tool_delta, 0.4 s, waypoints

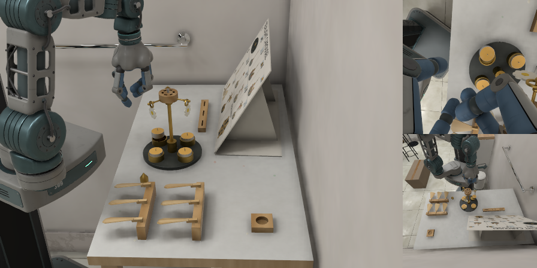R -197 630 1258, 2 100 -2, 76 -3 -65, 32, tips 0 -55 158, -11 0 124, 0 -4 143, -35 0 158. Base. Camera 803, -2 52 86, 100 3 0

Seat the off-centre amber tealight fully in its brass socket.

R535492571455507481485t500500500i511500512m500488488r500500500 B500500500
